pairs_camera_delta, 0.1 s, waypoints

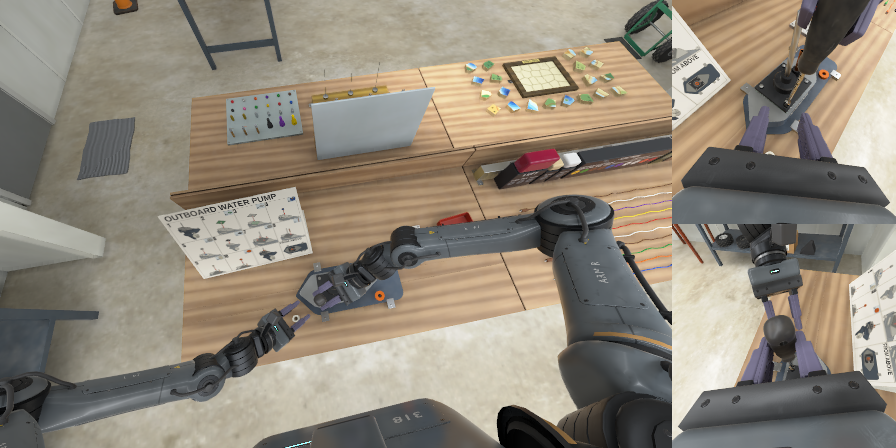R -39 210 684, -70 57 43, -52 -82 22, 33. L -111 271 751, 58 -23 78, 65 71 -27, 42. Base. Head -12 69. Camera 966, 0 -36 -93

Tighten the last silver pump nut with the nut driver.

R: position x=-3 y=-13 z=+4 rotation rx=-3.0 ry=+0.8 rz=+0.8 grip=-33 | L: position x=+0 y=+0 z=+0 rotation rx=-0.4 ry=-0.1 rz=+0.0 | base forward=+0 left=+0 turn_left=+0.0 | head pan=+0.5 tilt=+0.0
